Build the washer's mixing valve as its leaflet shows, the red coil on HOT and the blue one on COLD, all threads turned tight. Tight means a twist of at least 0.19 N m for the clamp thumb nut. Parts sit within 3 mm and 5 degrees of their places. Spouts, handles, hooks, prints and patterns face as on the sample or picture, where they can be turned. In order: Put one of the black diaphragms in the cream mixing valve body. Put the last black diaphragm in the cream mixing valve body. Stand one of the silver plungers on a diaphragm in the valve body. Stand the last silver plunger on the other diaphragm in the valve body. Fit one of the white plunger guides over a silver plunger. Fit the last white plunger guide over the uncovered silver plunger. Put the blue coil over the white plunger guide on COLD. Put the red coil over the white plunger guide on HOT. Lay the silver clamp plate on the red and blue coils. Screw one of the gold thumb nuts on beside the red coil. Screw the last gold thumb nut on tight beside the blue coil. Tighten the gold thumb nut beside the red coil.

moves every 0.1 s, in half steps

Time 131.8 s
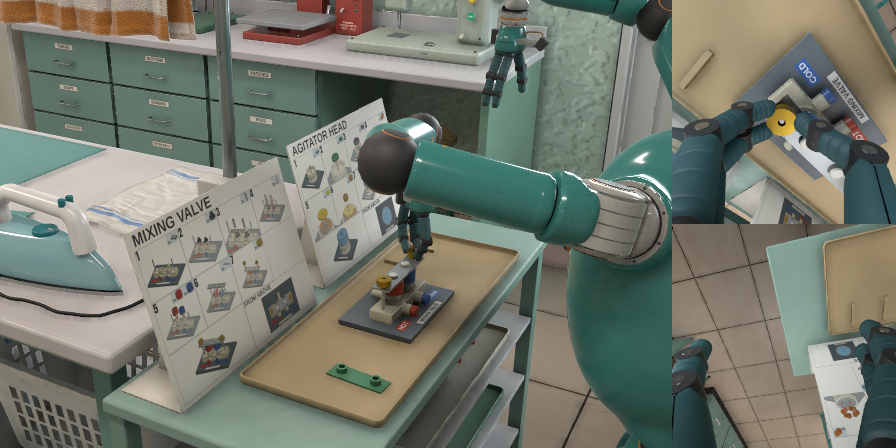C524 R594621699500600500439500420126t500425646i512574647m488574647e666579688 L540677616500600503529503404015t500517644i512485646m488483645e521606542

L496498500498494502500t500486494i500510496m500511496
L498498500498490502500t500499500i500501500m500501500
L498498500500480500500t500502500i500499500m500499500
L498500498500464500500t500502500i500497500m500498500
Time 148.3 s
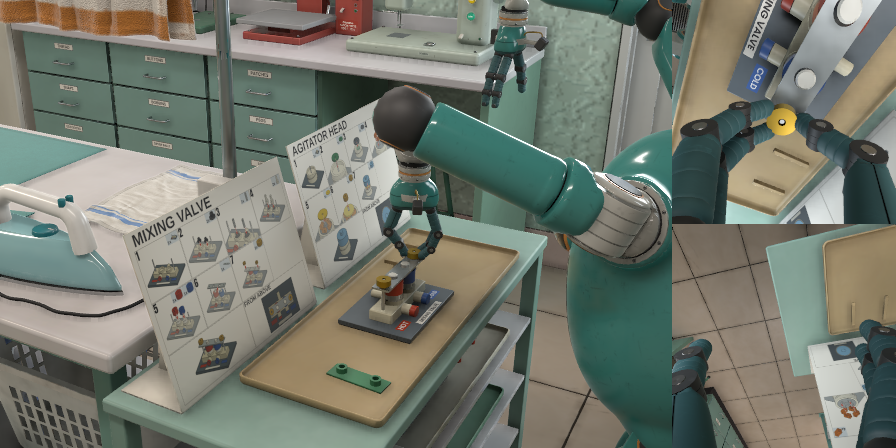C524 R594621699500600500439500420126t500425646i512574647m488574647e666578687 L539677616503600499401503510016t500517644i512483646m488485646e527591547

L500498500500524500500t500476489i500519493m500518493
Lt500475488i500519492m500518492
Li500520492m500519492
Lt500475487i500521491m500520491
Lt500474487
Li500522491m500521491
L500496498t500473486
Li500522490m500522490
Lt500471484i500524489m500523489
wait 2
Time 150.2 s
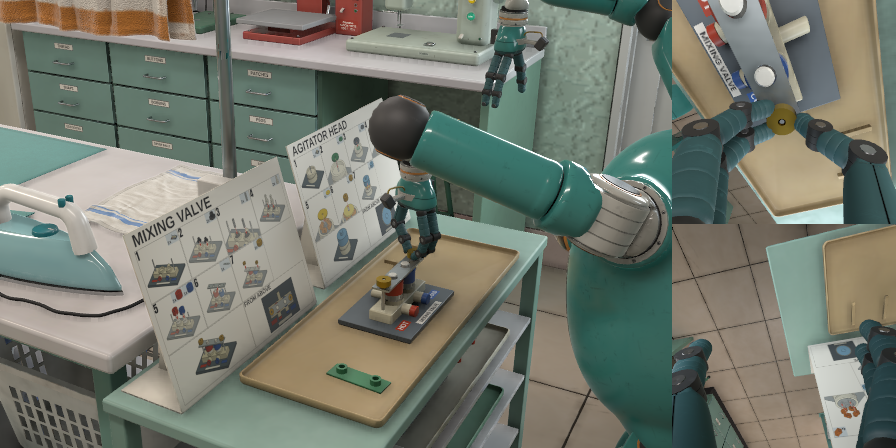C524 R594621699500600500439500420126t500425646i512574647m488574647e666578687 L539677616501600497439503579015t500517644i512484646m488485646e526595548

L500498498500542500500
L502498498498586498500
L502498498498604500500
L502498498500598500500e498506500
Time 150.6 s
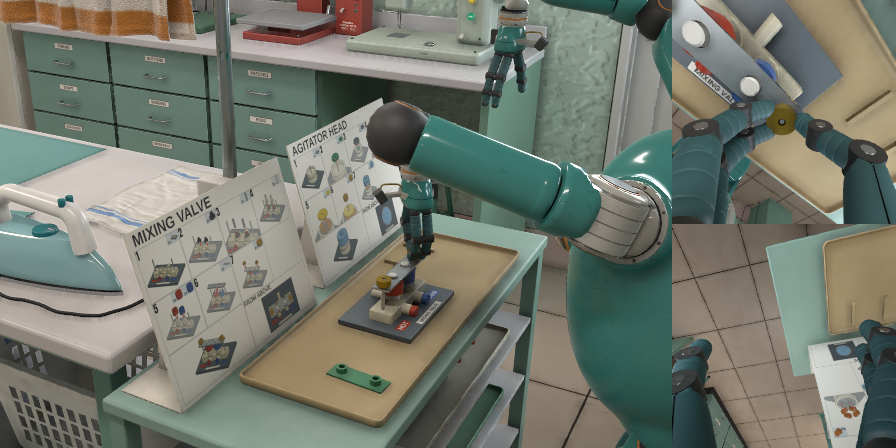C524 R594621700500600500439500420126t500425646i512574647m488574647e666578687 L540677616501600496483504599015t500517644i512484646m488485646e525597548

L500498498500562500500
L500498498500524500500
hold
hold
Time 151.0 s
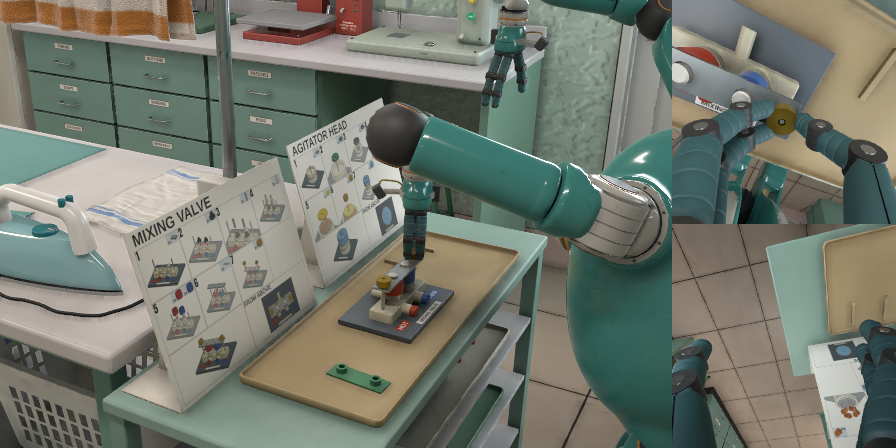C524 R594621699500600500439500420126t500425646i512574647m488574647e666578687 L540677616500600497512503599015t500517644i512484646m488485646e525597548

L500498498500542500500
L500498498500584500500
L500498498498604500500
L500498498498596500500
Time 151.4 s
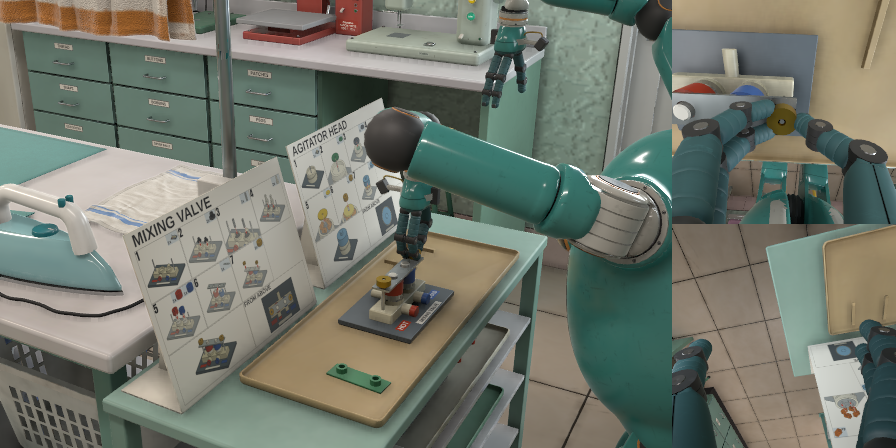C524 R594621699500600500439500420126t500425646i512574647m488574647e666578687 L540677616499600497548503587015t500517644i512484646m488485646e524600547

L500498498500562500500e498500496
L498498498
L498498498500506500500
hold
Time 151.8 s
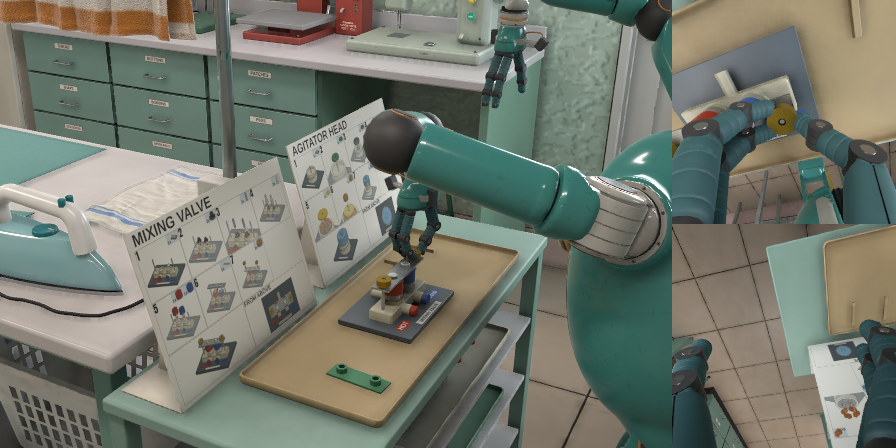C524 R594621699500600500439500420126t500425646i512574647m488574647e666579688 L540677616498600497577503564015t500517644i512484646m488486646e523600547

hold
L498498500500542500500
L500496500500584500500
L500496500500604500500
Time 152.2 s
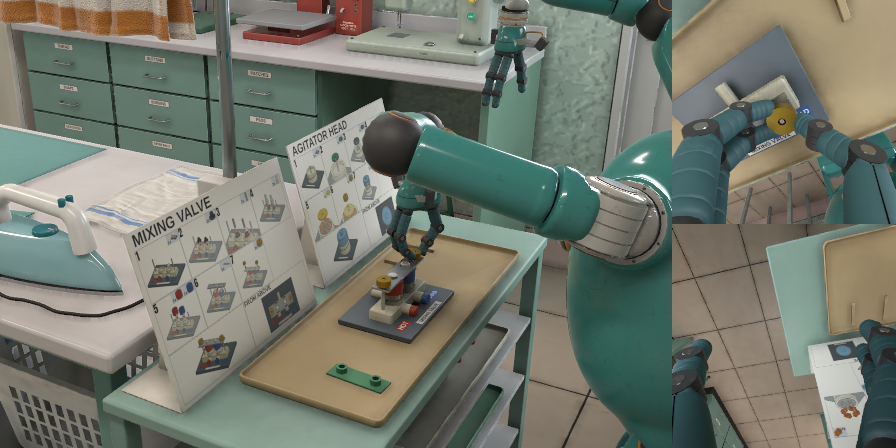C524 R594621699500600500439500420126t500425646i512574647m488574647e666579688 L540677616498600498592503538014t500516644i512484646m488486646e523601546

L498496500500598500500e498506492
L498496500500564500500
hold
L500496502500506500500
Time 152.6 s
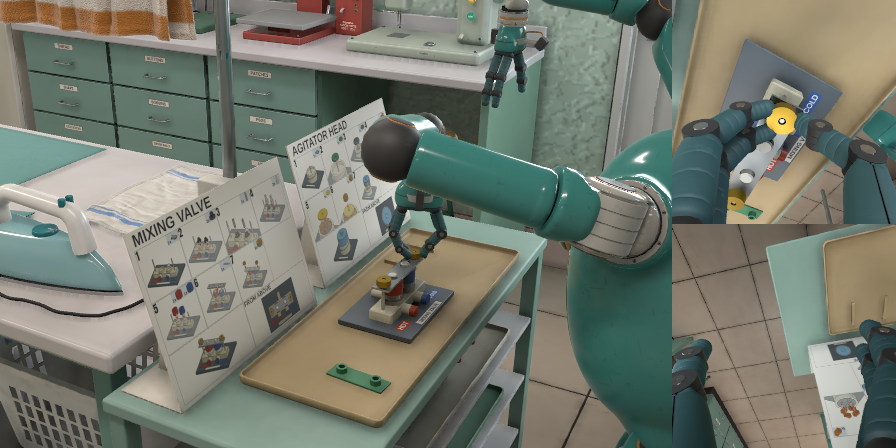C524 R594621699500600500439500420126t500425646i512574647m488574647e666578687 L540677616498600499600502493014t500516644i512484646m488486645e523602545

hold
hold
L498496502500550500500
L498496500500590500500
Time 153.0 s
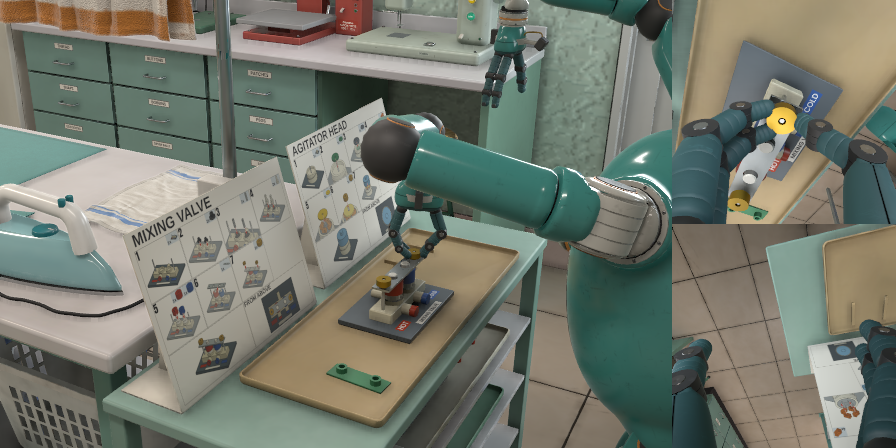C524 R594621699500600500439500420126t500425646i512574647m488574647e666578687 L540677615498600499598502480014t500517644i512484646m488487645e522603545

L500496502502570500500
Li500525488m500519491
L500496504500508500500
hold
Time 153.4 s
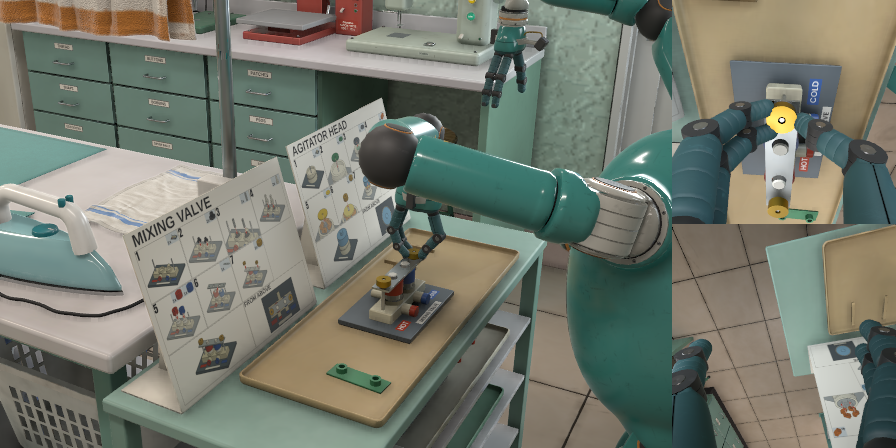C524 R594621699500600500439500420126t500425646i512574647m488574647e666578687 L540677615498600500588502452014t500517644i512483646m488487645e522604544

hold
L500496502500532500500e500496498
L500496502500558500500
L500496504502546500500
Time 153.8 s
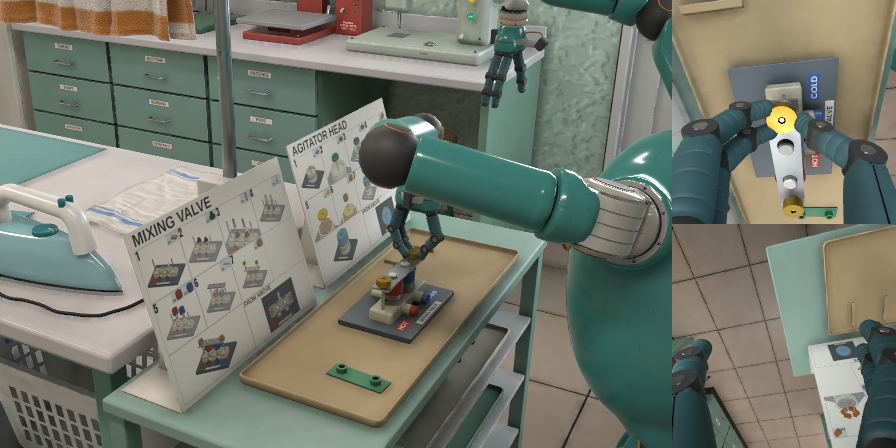C524 R594621699500600500439500420126t500425646i512574647m488574647e666579688 L540677615498600500576501435014t500517644i512483646m488487645e522604544

L502496504502520500500
hold
L502496504
L502496504500508500500
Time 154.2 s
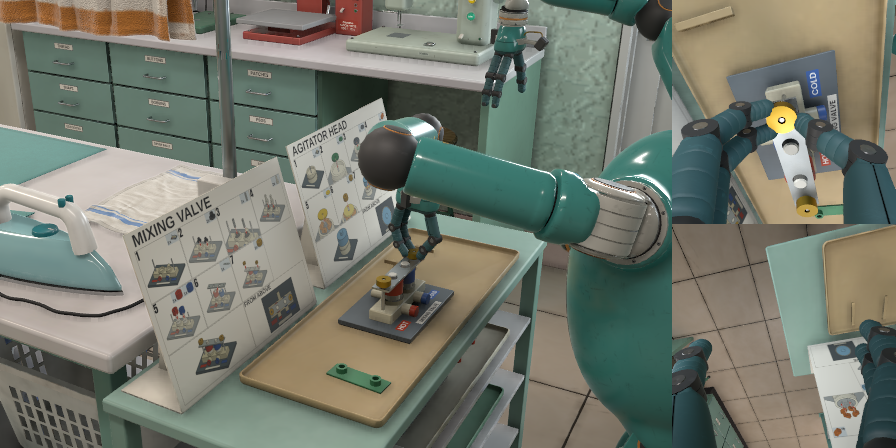C524 R594621699500600500439500420126t500425646i512574647m488574647e666579688 L540677615498600501571502430014t500517644i512483646m488487645e522605544

L502496502500534500500
L502496502500556500500
L502496502500544500500
L502496504500520500500
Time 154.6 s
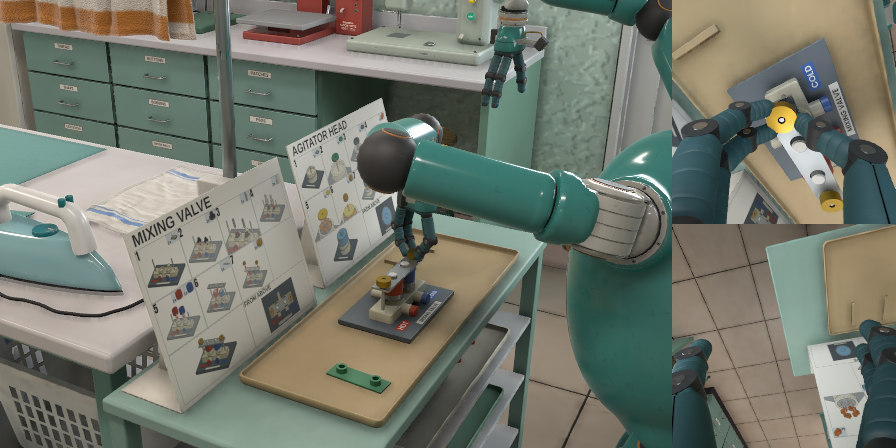C524 R594621699500600500439500420126t500425646i512574647m488574647e666579688 L540677615499600501551501414014t500517644i512483646m488487645e521606543

hold
hold
L504496502t500477489i500520491m500514493
L504496502502502498500t500492497i500507498m500505498
L504496502502492498500t500501500i500499500m500499500
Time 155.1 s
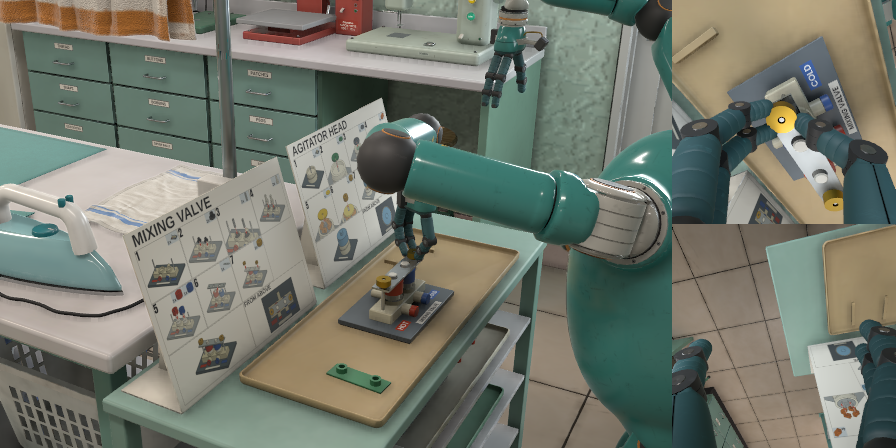C524 R594621699500600500439500420126t500425646i512574647m488574647e666579688 L540677615499600501550501413015t500517644i512483646m488487646e521606543

L504496502502478500500t500502500i500498500m500498500e502490500
L504494502500454500500t500503500i500497500m500497500
L506494502500430500500t500503500i500497500m500496500
L504498502500410500500t500503500
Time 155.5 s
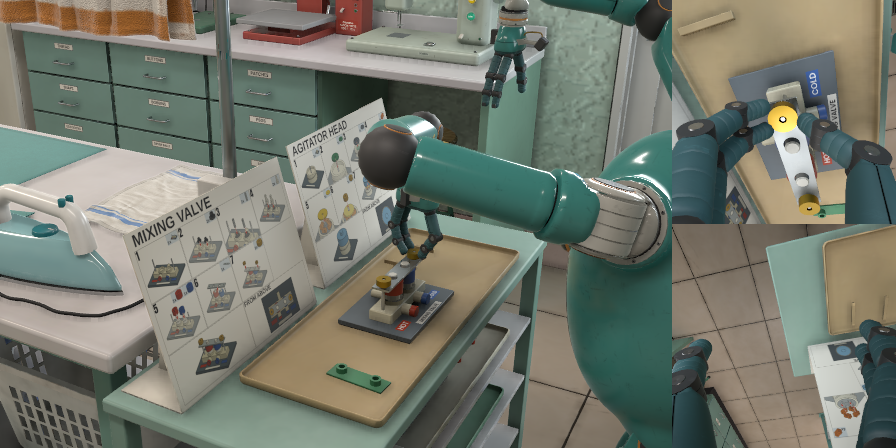C524 R594621699500600500439500420126t500425646i512574647m488574647e666579688 L540676616499600502575502434023t500521645i512479646m488483646e522604543

L502500500500394498500t500501500m500498499e506486506
L500500500502386498500
L500500502502384500500
L500502502500386500500m500498500e504488510
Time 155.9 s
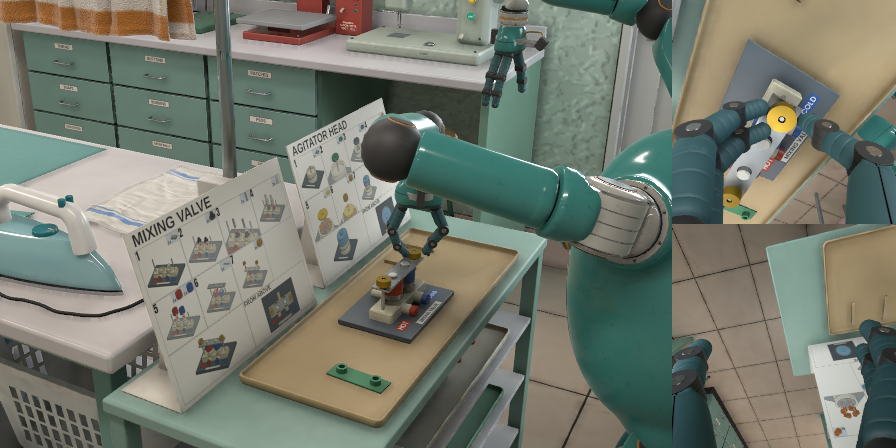C524 R594621699500600500439500420126t500425646i512574647m488574647e666578687 L540676616498600500600502508025t500522645i512478647m488481645e523602545

L500500502500386498500t500501500i500499500m500497501
L500500502500384498500t500502500m500497501
L500498502500384500500e506484506
L498500502500386500500m500498501
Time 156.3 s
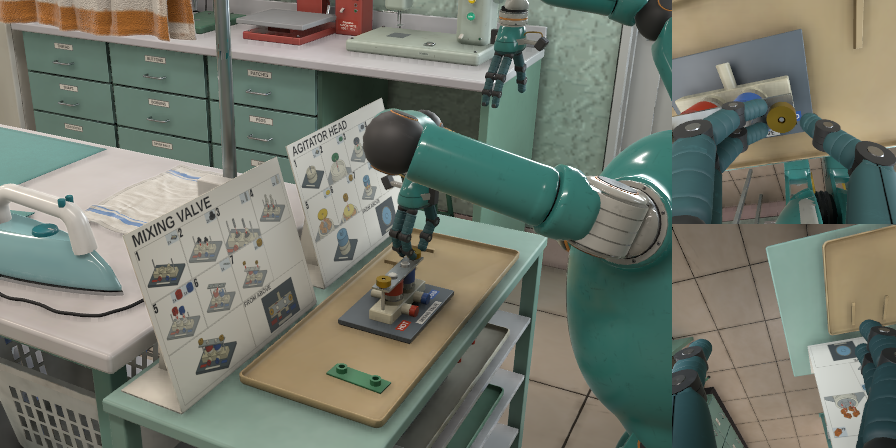C524 R594621699500600500439500420126t500425646i512574647m488574647e666579688 L540676616499600499568502573028t500523645i512477647m488478646e524599546

L498500502502384500500t500501501
L498500500502386500500m500499500e506484502
L498498500500384500500
L498498500500386498500
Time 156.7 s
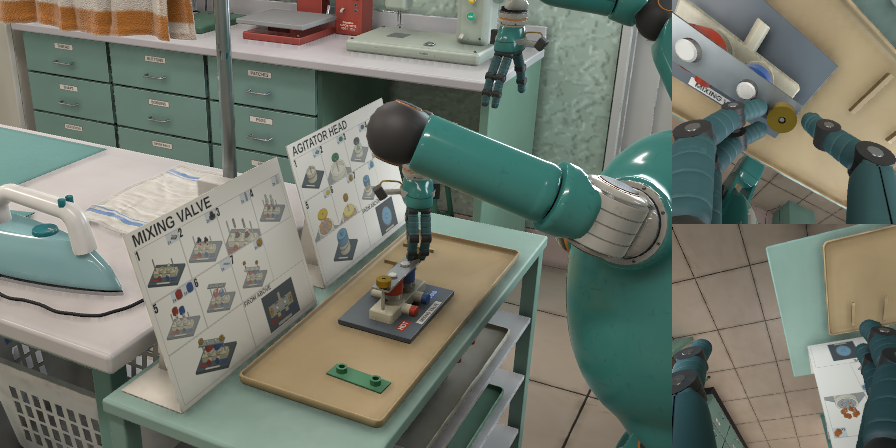C524 R594621699500600500439500420126t500425646i512574647m488574647e666579688 L540676616500600498479502598030t500524646i512477647m488477647e525596547

L498500500500384498500e506486500
L498500498500386500500
L500500498500386500500
L500502498500386500500e506484498
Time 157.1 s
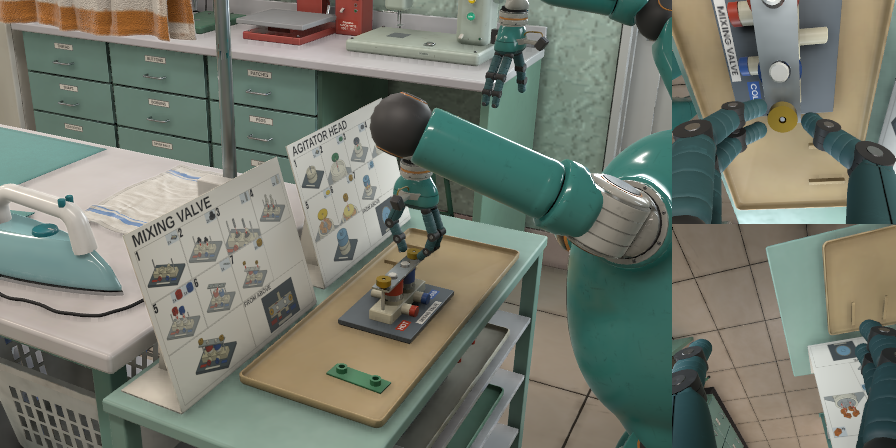C524 R594621699500600500439500420126t500425646i512574647m488574647e666579688 L539676616501600499413502549030t500524646i512477647m488477646e526593547

L500500498500388500500
L500500498502406500500
L500502498502426500500e508484500
L500502500500458500500
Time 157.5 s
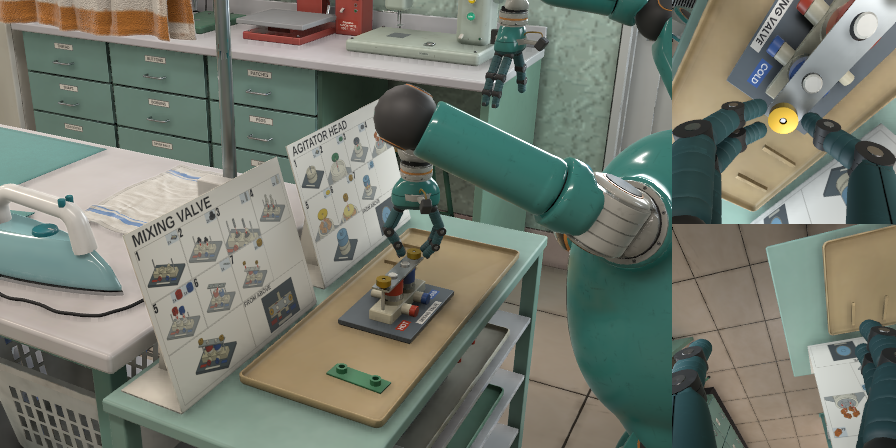C524 R594621699500600500439500420126t500425646i512574647m488574647e666579687 L539677616501600500402502481030t500524646i512477647m488477646e528590547

L500500500500484500500
hold
hold
hold
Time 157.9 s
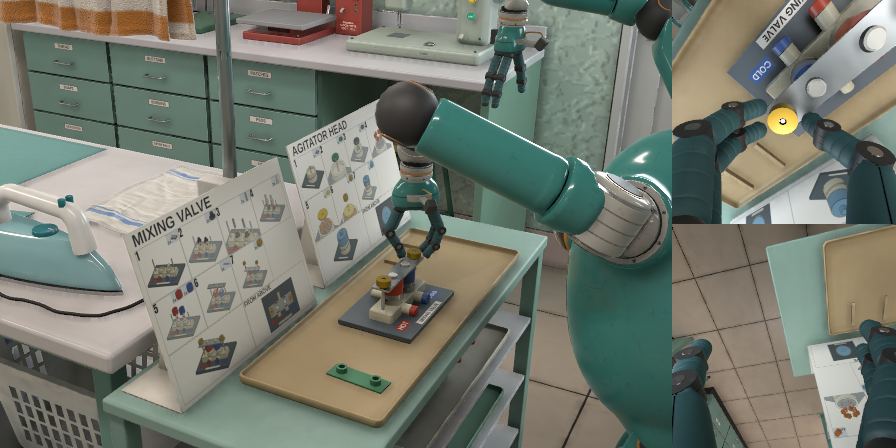C524 R594621699500600500439500420126t500425646i512574647m488574647e666578687 L539677616501600500403501475030t500524646i512477647m488477646e528589547

hold
Lt500494500i500505500m500508500
Lm500510500
Lt500494500i500505500m500505500
Lt500499500i500505500m500505500
Li500505500m500500499
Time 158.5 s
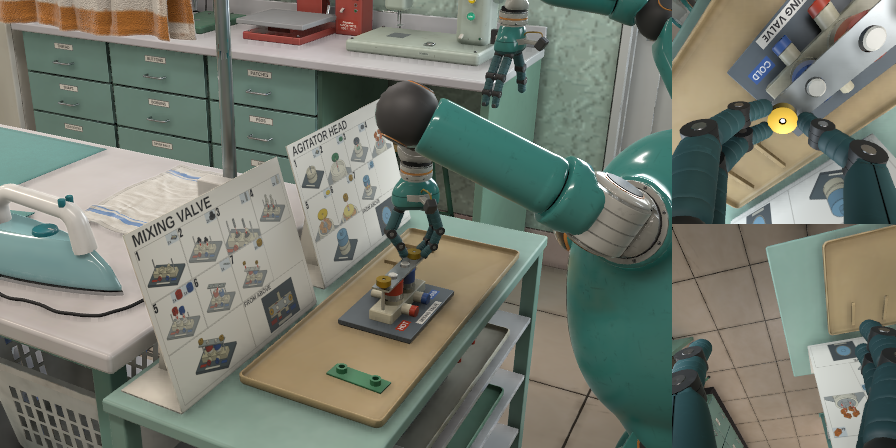C524 R594621699500600500439500420126t500425646i512574647m488574647e666578687 L539677616501600500403501475021t500520646i512482647m488483647e528589547

Lt500492497i500504498m500505498
Lt500479491i500513494m500514494
Lt500469484i500521490m500522490
L500500500498524498500t500475488i500517493m500518493
L500500500498568498500m500518493
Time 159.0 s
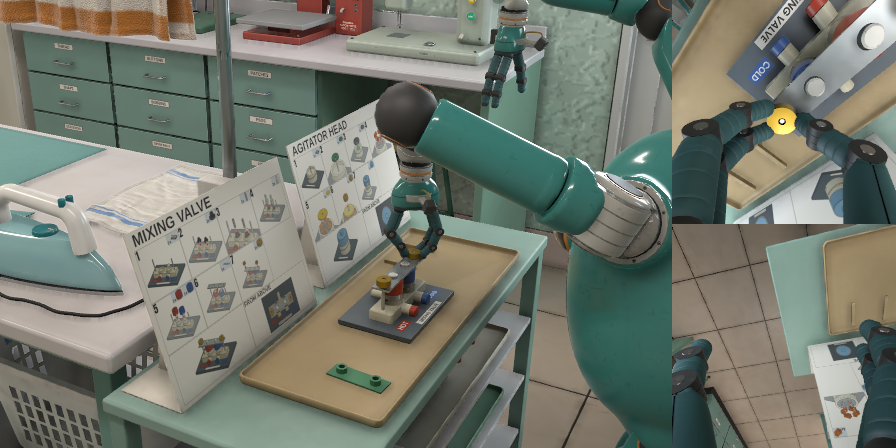C524 R594621699500600500439500420126t500425646i512574647m488574647e666578687 L539677616502600500402502481016t500517645i512484646m488485646e528590547

L500500500498574498500t500476488i500519492m500519492
L500500500500540498500t500474487i500520491m500519492
Lt500472485i500523490m500520491
Lt500469483i500525488m500521490
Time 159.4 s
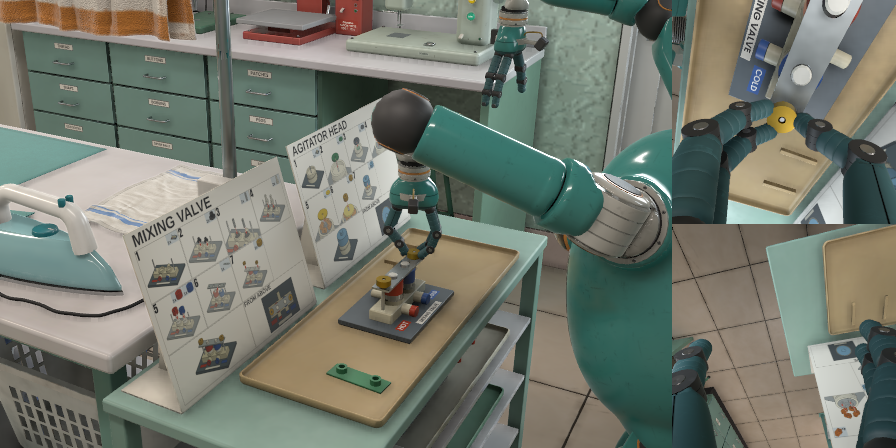C524 R594621699500600500439500420126t500425646i512574647m488574647e666578687 L539677616503600499401504514014t500517645i512483646m488487645e527592547

hold
L500500496498518500500
L502500496500548502500t500470483
L502500496500552502500
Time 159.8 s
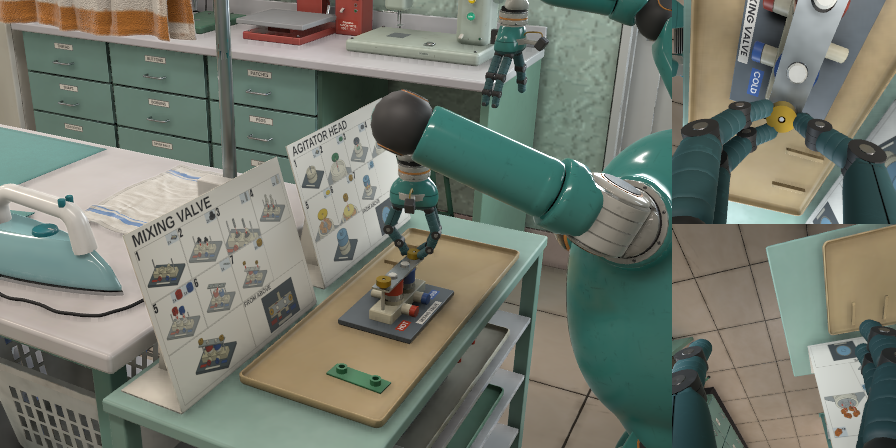C524 R594621700500600500439500420126t500425646i512574647m488574647e666578687 L539677616503600499404503529014t500516645i512483646m488487645e526593547

L500500496500530500500
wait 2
Lt500476488i500520491m500516493
Lt500492497i500507498m500506498
Lt500501500i500499500m500499500
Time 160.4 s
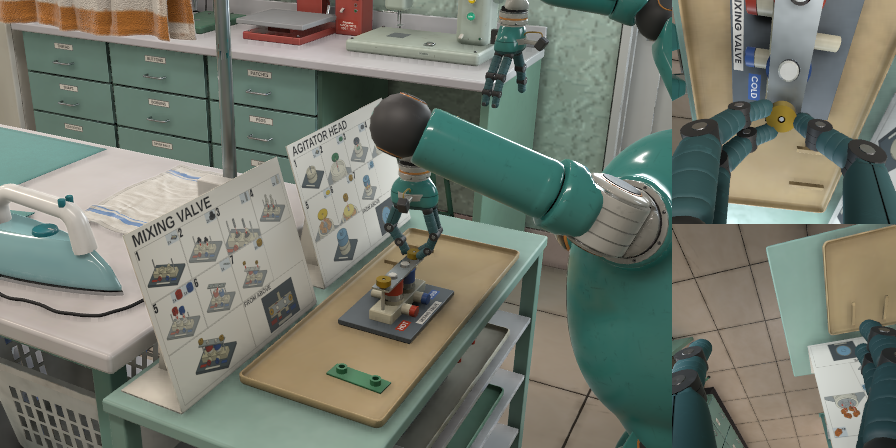C524 R594621700500600500439500420126t500425646i512574647m488574647e666578687 L539677617503600499408503540015t500517645i512482646m488487646e526594547

Lt500502500i500498500m500498500
Lt500503500i500497500m500496500
Lt500503500i500497500m500495500
Lt500507500i500493500m500488501
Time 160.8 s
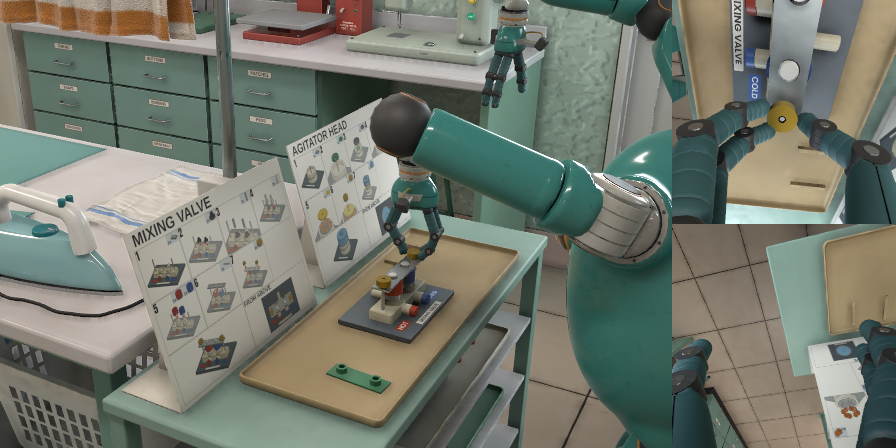C524 R594621700500600500439500420126t500425646i512574647m488574647e666578687 L539677617503600498409503541021t500520645i512480646m488485646e526594547

Li500495500m500487501
Lm500489500
Lm500496500
L500496500m500501500
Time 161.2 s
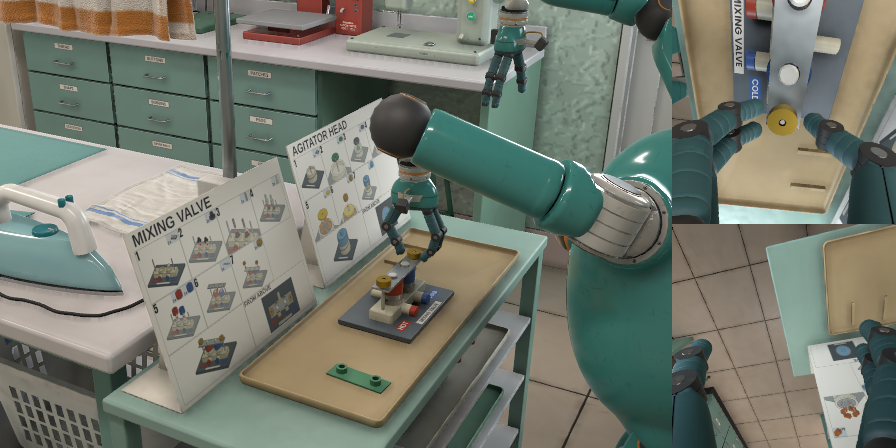C524 R594621699500600500439500420126t500425646i512574647m488574647e666578687 L539677616503600498409503541036t500526645i512474646m488472646e526594547

L500482500500498500500
L498466496500494500500
L485460471500484500500
L470464443500474500500e504476434
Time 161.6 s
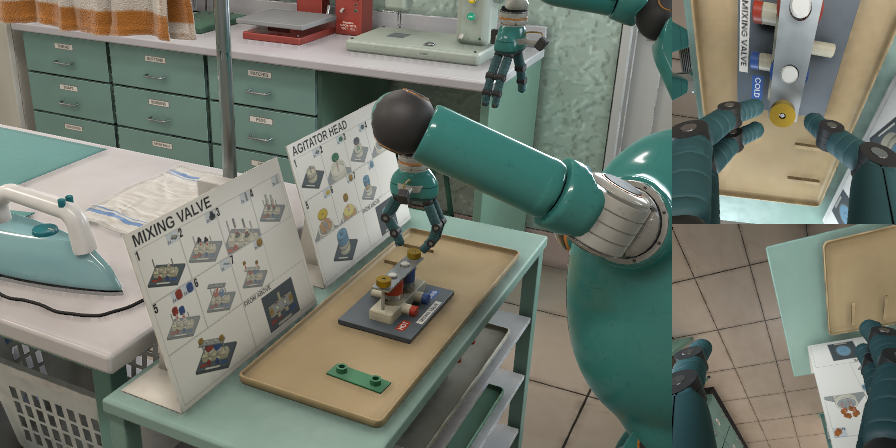C524 R594621700500600500439500420126t500425646i512574647m488574647e666578687 L538671614503600498407503536035t500527645i512474646m488474646e526591543

L457478417500466500500
L449494404500462500500
L449502404500462500500
L453508412500466500500
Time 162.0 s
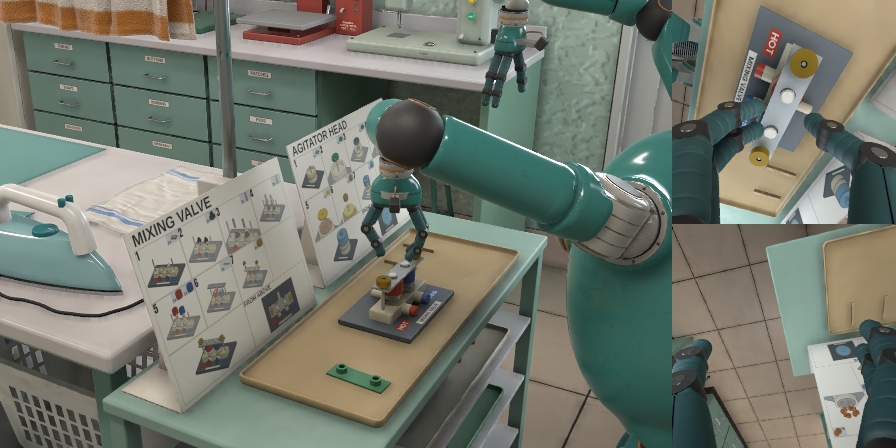C524 R594621699500600500439500420126t500425646i512574647m488574647e666579688 L528668595503600500401503510035t500527645i512474646m488474646e527590522

L468518441500474500500
L483526471498482500500
L494520492498490500500
hold
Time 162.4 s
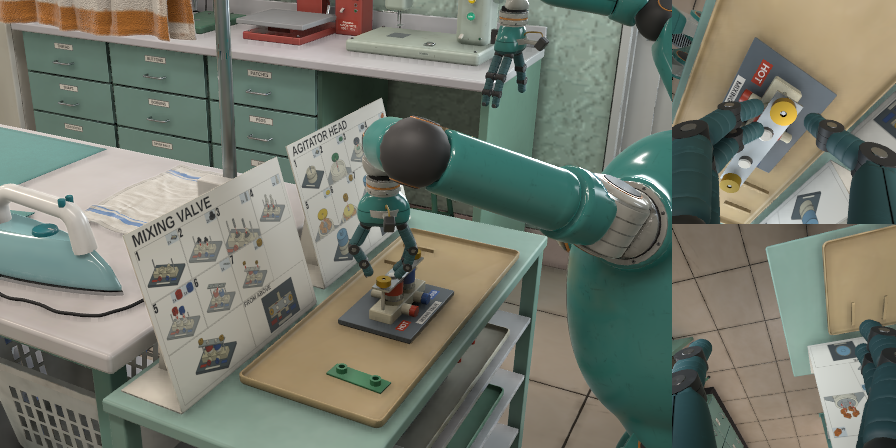C524 R594621699500600500439500420126t500425646i512574647m488574647e666579688 L523672586503600500400503496035t500527645i512474646m488474646e528593515

hold
hold
L500508502t500498500i500502500m500502500
L498516502t500487497i500510498m500510498
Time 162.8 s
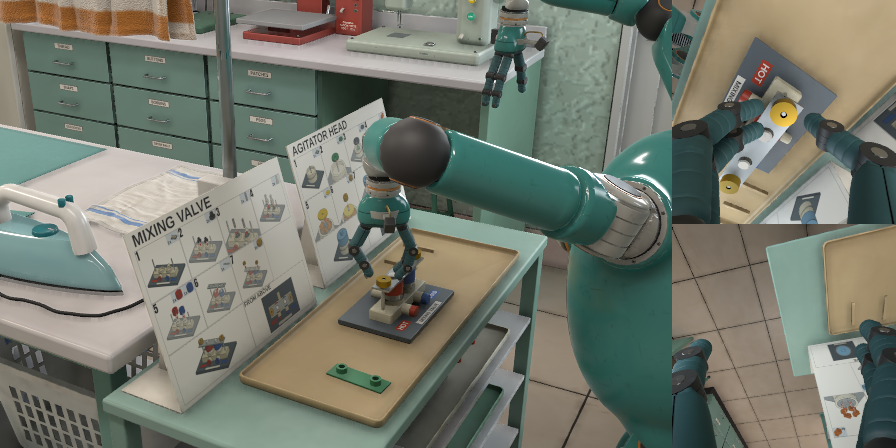C524 R594621699500600500439500420126t500425646i512574647m488574647e666579688 L524673586503600500400503495035t500526645i512474646m488475646e528593515

L498520500t500496499i500504499m500503499e498502506
L500516500t500485495i500512497m500512497e500498506
L500508500t500505502i500497501m500497501
L500504500t500507503
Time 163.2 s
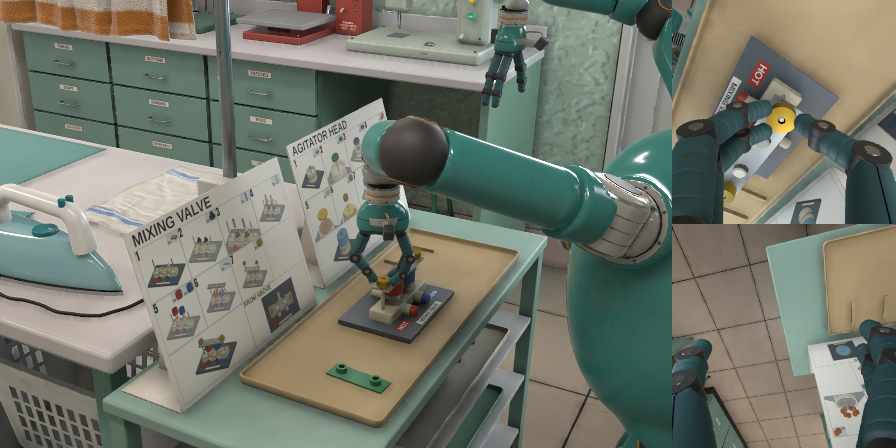C524 R594621699500600500439500420126t500425646i512574647m488574647e666578687 L523676587503600500400503495019t500518643i512482645m488482645e528593516

Lt500509503i500494502m500494502
Lt500504501i500497501
hold
Lt500499500
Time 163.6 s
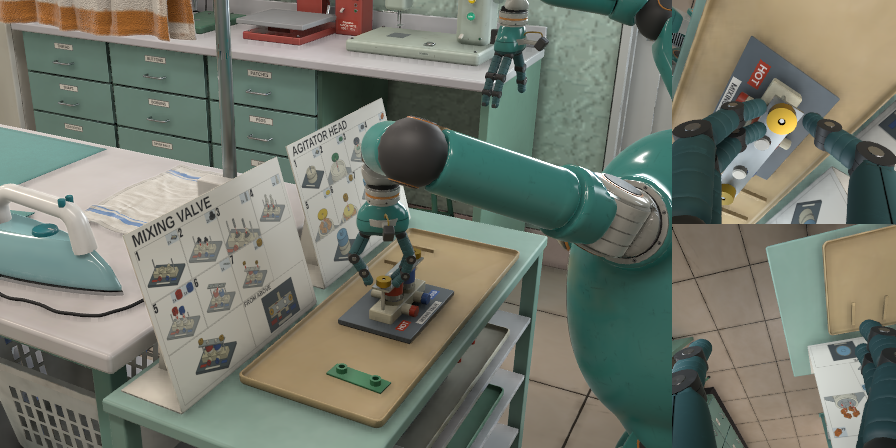C524 R594621699500600500439500420126t500425646i512574647m488574647e666578687 L523677587503600500400503496032t500525646i512477647m488476647e528593516

Lt500490500i500506500m500509500
Lt500489500m500511500
Lt500494500i500506500m500506500
Lt500499499i500506499
Lt500491497m500507498
Lt500479491i500513495m500516494
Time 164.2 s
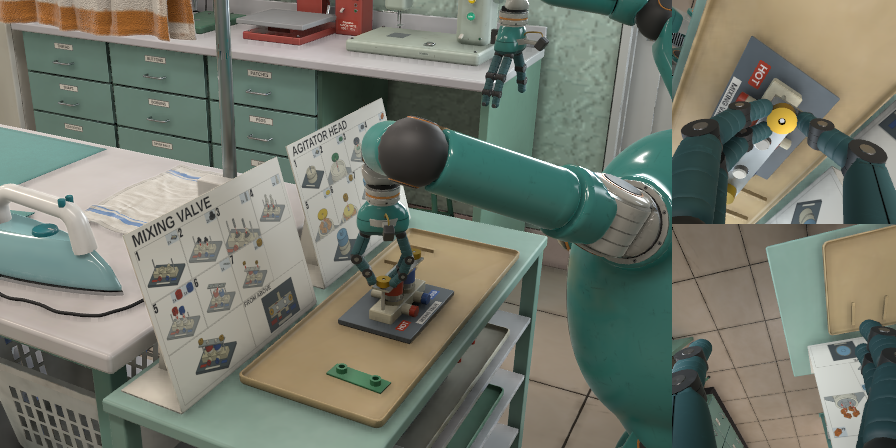C524 R594621699500600500439500420126t500425646i512574647m488574647e666578687 L523676587503600500400503496020t500519646i512482647m488482647e528593516

Lt500473487i500518492m500520491
Lt500475488
L502500500500524500500t500474487i500519492m500521491
L502500500500568500500t500471485i500521491m500523490
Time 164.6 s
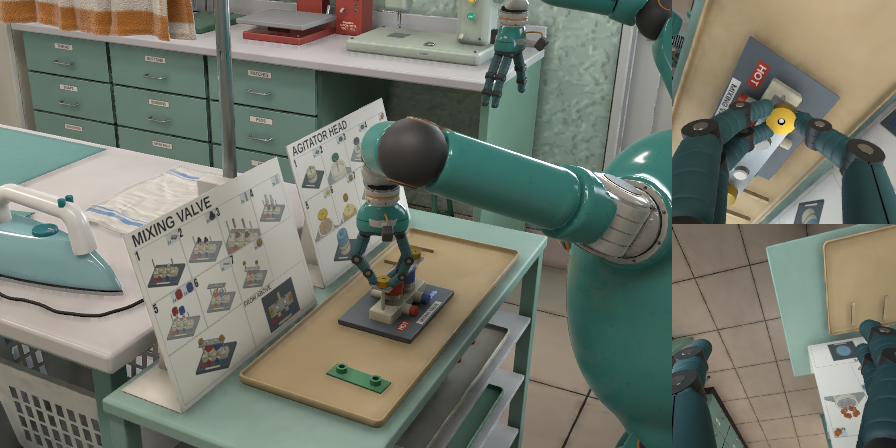C524 R594621699500600500439500420126t500425646i512574647m488574647e666578687 L523677587503600500400503502016t500517646i512483646m488484646e527594516

L502500500500574500500m500522490
L502500500498540500500t500471484i500521491m500522490
Lt500469483i500523490m500524489
L502500498500502500500
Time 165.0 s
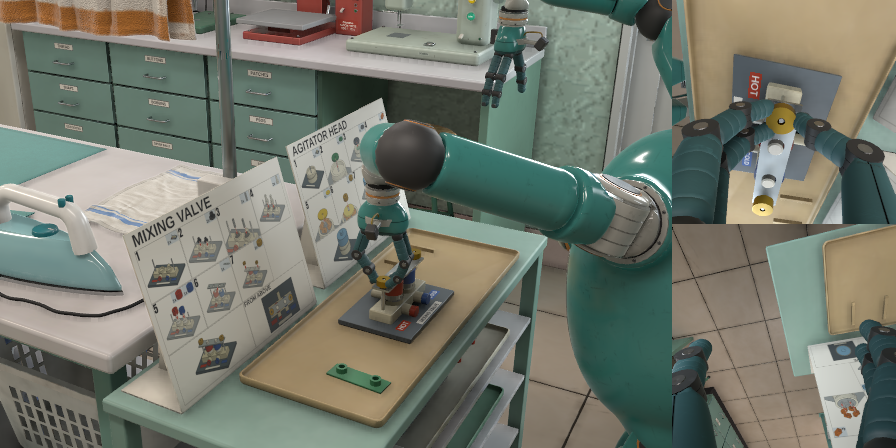C524 R594621699500600500439500420126t500425646i512574647m488574647e666578687 L523677587503600498406504535015t500516645i512483646m488485646e527595517

hold
L502500498500528500500t500471483i500522490m500523489
L502500500500574500500e498502504
L502500500500580500500
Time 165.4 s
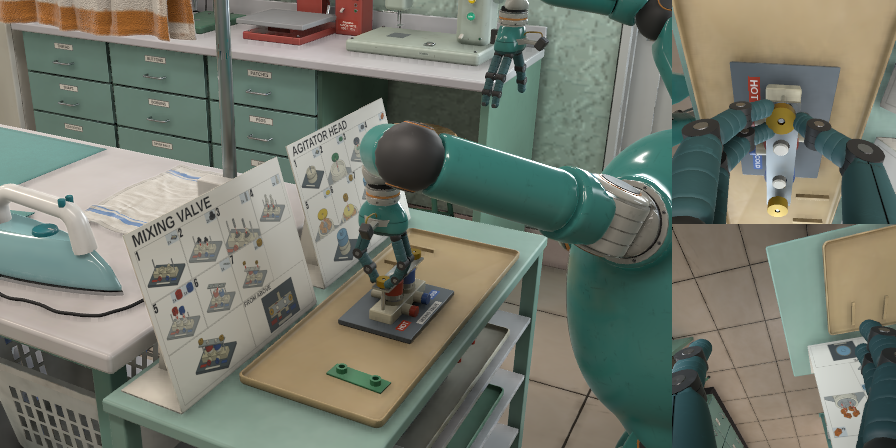C524 R594621699500600500439500420126t500425646i512574647m488574647e666579687 L523677587503600498417503556014t500516645i512483646m488485646e527595517

L502500498500546500500
Lt500469482i500524489m500524488
Lm500525488
hold
